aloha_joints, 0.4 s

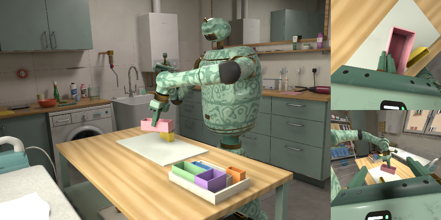R joints 31 34 -5 142 -111 71 -46, 374 -86 350, 30 95 -7, 92 -27 30, 110. L joints 98 52 -98 106 -117 75 -6, 519 209 127, 25 -22 -94, -66 -75 1, 2. Torso joints 339. Base. Camera 796 1390 425, -27 -94 -19, -96 28 -5
[1.718, 0.910, -1.717, 1.859, -2.037, 1.316, -0.113, 0.02, 0.547, 0.598, -0.087, 2.476, -1.932, 1.234, -0.809, 1.00, 0.339, 0.000, 0.000, 0.000]

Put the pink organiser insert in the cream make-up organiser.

[1.737, 1.085, -1.747, 2.007, -2.239, 1.413, 0.384, 0.00, 0.541, 0.598, -0.088, 2.476, -1.933, 1.232, -0.812, 1.00, 0.340, 0.000, 0.000, 0.000]
